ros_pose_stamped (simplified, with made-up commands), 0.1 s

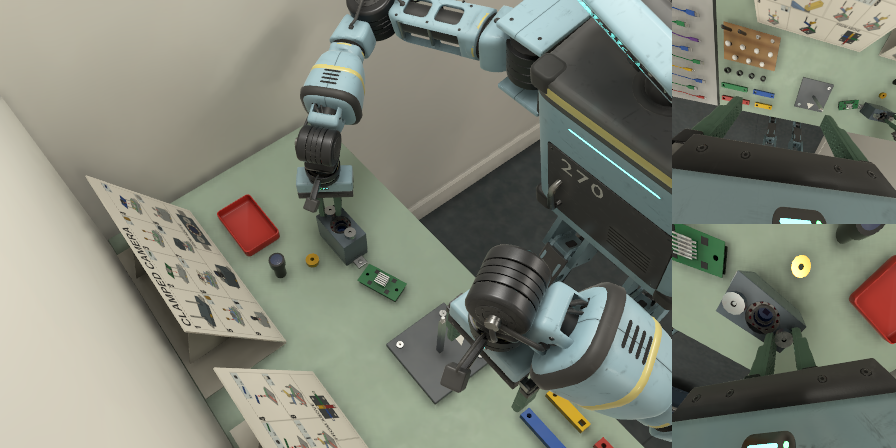R 399 -410 94, 0 0 -100, 79 -61 0, 24. L 485 116 405, 0 0 -100, 0 -100 0, 110. Base. Camera 761 294 1208, -26 -50 -83, -81 58 -9
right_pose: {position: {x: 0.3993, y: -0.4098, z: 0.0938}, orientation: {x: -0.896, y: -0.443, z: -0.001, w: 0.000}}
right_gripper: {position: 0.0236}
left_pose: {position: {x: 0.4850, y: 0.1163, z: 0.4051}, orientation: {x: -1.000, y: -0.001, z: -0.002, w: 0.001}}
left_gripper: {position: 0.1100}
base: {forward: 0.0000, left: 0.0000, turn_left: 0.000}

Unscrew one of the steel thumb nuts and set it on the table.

right_pose: {position: {x: 0.3993, y: -0.4098, z: 0.0938}, orientation: {x: -0.838, y: -0.546, z: -0.001, w: 0.000}}
right_gripper: {position: 0.0117}
left_pose: {position: {x: 0.4852, y: 0.1161, z: 0.4053}, orientation: {x: -1.000, y: -0.001, z: -0.002, w: 0.001}}
base: {forward: -0.0001, left: 0.0000, turn_left: 0.000}
